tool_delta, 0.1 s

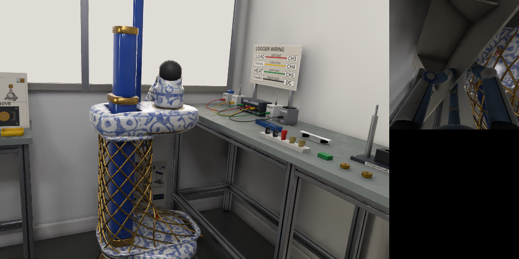R -328 693 1838, -1 100 -1, 43 -1 -90, 17, tips 0 -2 145, 21 12 148, -20 11 146. Base. Camera 1190, 2 23 97, 100 -7 0

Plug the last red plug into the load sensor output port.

R500501486500500500499t500515490i498488497m504488496 B500500500
